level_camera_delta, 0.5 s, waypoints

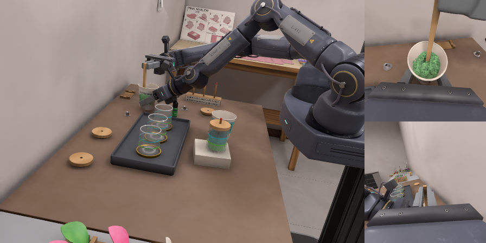R -94 305 1214, -46 -2 -89, -89 6 45, 9. L -80 432 1192, -74 59 32, 40 0 92, 52. Base. Camera 462, 5 39 92, 99 -12 0

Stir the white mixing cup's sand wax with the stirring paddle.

R542500487504501511491 L500500499500500500497 B500500500
